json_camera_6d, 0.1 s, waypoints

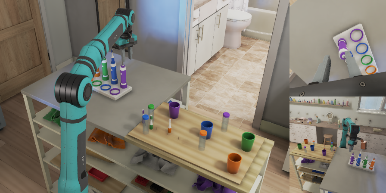R -95 -204 1712, 1 83 56, -80 34 -49, 33. Base. Camera 1856, -1 -84 -55
{"arm": {"position": [-0.095, -0.204, 1.712], "rotation": [0.600, 0.440, -0.668, -0.800, 0.344, -0.492], "gripper": 0.033}, "base": [0.000, 0.000, 0.000]}

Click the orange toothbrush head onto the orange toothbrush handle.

{"arm": {"position": [-0.034, -0.174, 1.680], "rotation": [0.412, 0.501, -0.761, -0.911, 0.242, -0.334], "gripper": 0.033}, "base": [0.000, 0.001, 0.000]}
